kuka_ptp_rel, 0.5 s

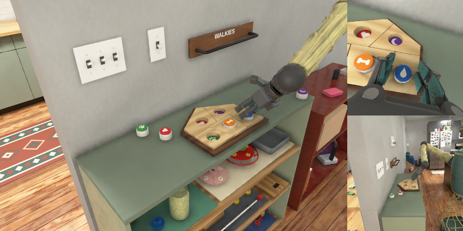R joints 131 47 46 142 -125 -71 -69, 614 -194 60, 64 -12 -76, -19 -98 -1, 58. Torso joints 574. Base. Camera 199 622 582, 60 -60 -52, -73 -68 -5

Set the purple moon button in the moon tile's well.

PTP_REL {A1 4.01, A2 1.65, A3 1.22, A4 -0.33, A5 6.71, A6 -1.50, A7 -2.34}
